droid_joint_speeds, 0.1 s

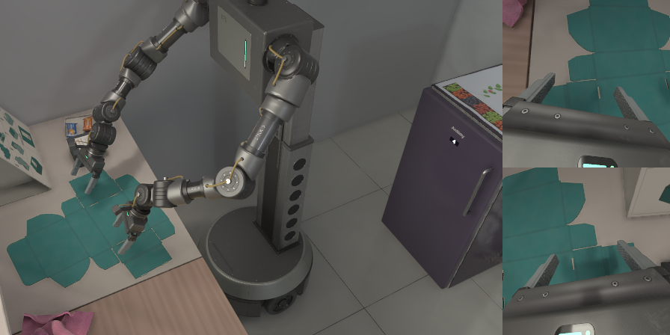R joints 44 19 -69 58 -22 -36 77, 675 -183 89, 57 8 -82, 14 -99 0, 110. L joints 41 18 -69 65 -21 -41 75, 643 136 89, 56 -12 -82, -20 -98 0, 110. Torso joints 909. Base. Camera 854 1274 1457, -39 -61 -69, -86 51 3

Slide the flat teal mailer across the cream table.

[-0.05, -0.12, -0.06, -0.29, 0.17, 0.17, -0.11, 0.36, -0.03, -0.11, -0.08, -0.29, 0.19, 0.14, -0.12, 0.36, 0.001, 0.000, 0.000, 0.00]
